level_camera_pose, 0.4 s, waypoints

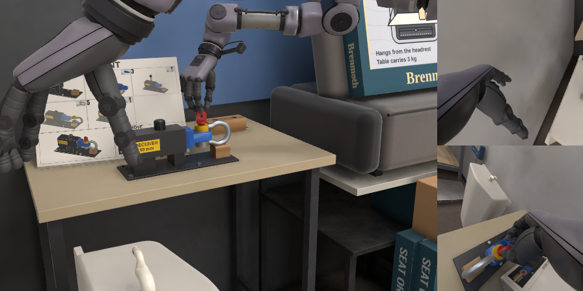R -50 266 1249, 0 100 1, -58 1 -82, 19, tips 15 30 124, 22 64 125, 5 64 125, -11 40 66, -27 38 59. L -148 143 456, 0 100 0, 100 0 -9, 96, tips 15 12 123, 26 -105 124, 5 -106 125, -16 -106 122, -40 -102 103. Base. Camera 421, -1 29 96, 100 2 0
R488567562500600501442501418019t500500500i500500500m500500500r500500500l500500500 L463536364500600500600500491096t500500500i500500500m500500500r500500500l500500500 B500500500

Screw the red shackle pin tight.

R488566563500600500501500400013t500505499i500497500m500497500l500499500
